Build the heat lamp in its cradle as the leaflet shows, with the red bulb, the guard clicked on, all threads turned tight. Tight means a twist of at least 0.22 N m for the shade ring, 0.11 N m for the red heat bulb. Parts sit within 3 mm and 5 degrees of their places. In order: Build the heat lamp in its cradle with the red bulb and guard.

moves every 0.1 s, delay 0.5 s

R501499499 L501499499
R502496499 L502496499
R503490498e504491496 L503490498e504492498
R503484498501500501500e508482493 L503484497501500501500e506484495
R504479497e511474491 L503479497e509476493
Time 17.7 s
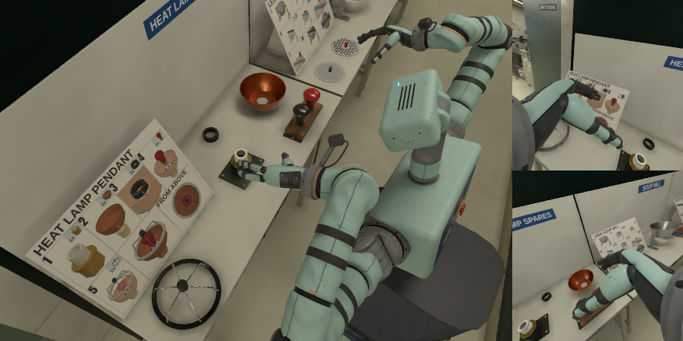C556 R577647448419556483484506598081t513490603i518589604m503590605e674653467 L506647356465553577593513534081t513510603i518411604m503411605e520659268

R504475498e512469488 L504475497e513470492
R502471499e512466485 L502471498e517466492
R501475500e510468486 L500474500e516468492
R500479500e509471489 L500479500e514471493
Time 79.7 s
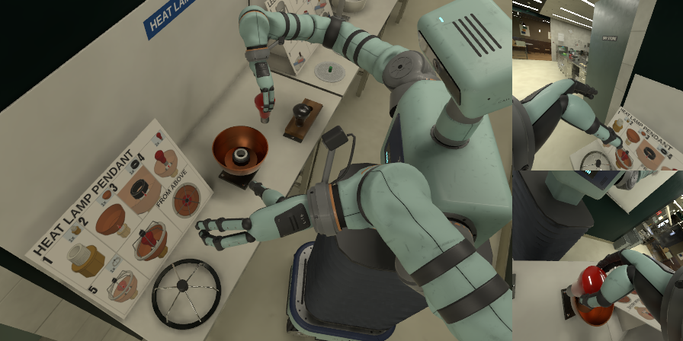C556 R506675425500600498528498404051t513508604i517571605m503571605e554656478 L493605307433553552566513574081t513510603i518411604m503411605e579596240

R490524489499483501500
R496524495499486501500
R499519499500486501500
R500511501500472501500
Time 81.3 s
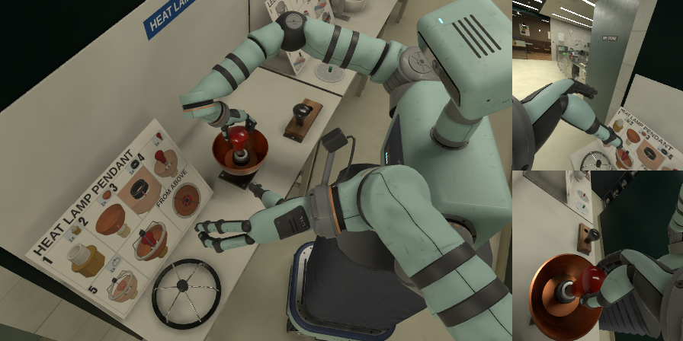C556 R489688409503600499576498566051t513508604i518571605m504571605e524623436 L493605306433553552567513574081t513510603i518411604m503411605e579597240

R503498500500451501500
R502498500499470500500
R502499500499490500500
R501499500500499500500
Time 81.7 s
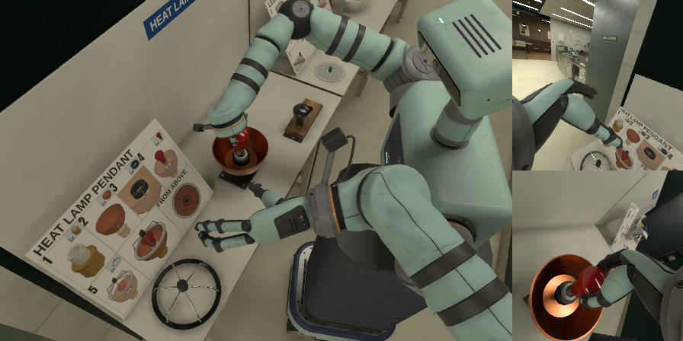C556 R489688408502600502504498600051t512508604i518571605m504571605e528615439 L493605306433553552567513573081t513510603i518411604m503411605e578597240

hold
R501499501
R503500503498501500500
R504502505497500501500
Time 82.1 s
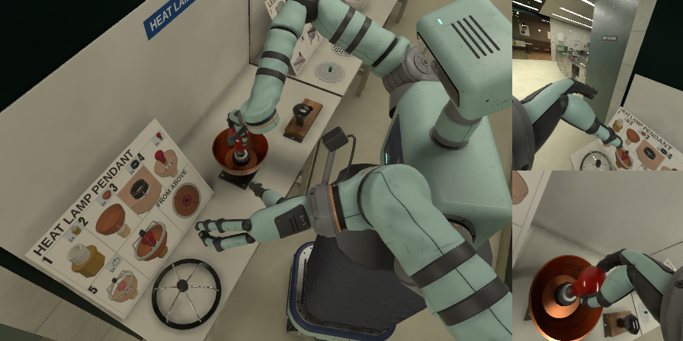C556 R490688407501600502448498585051t512508604i518571605m504571605e532612446 L493605307433553552567513573081t513510603i518411604m503411605e578597240

R503503505498500501500
R501504503
R501505500
R501505500
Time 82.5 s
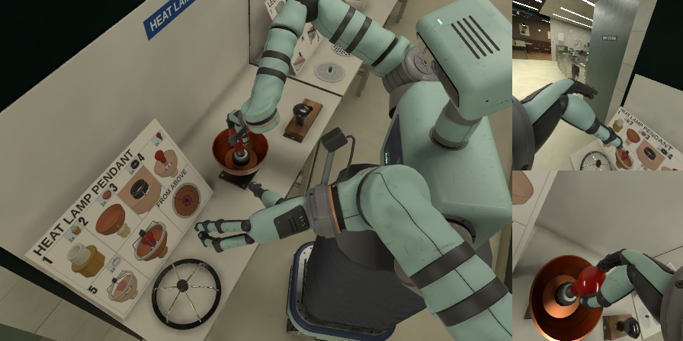C556 R490688407501600502448498586051t512508604i518571605m504571605e532613447 L493605306433553552567513574081t513510603i518411604m503411605e578597240

hold
hold
hold
hold
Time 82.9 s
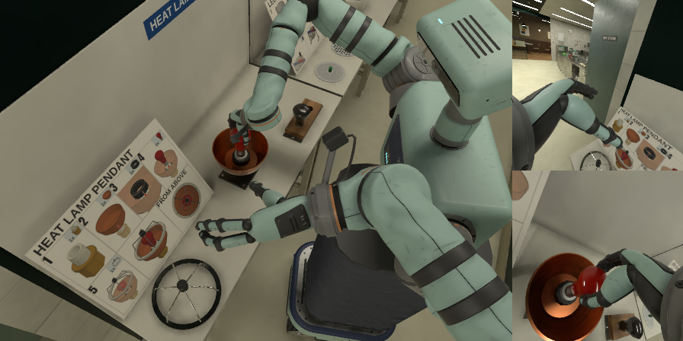C556 R490690409500600500448500586051t512508604i518571605m504571605e532614448 L493605307433553552567513573081t513510603i518411604m503411605e578597240

R501499500
R502499501
hold
hold
hold
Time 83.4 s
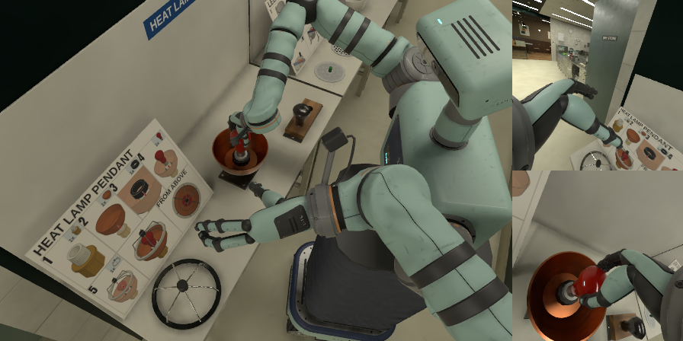C556 R490692409500600500448500586051t512508604i518571605m504571605e532615448 L493605307433553552567513574081t513510603i518411604m503411605e579597240

R501501501
R501504501
R501504501
R501502500500503500500
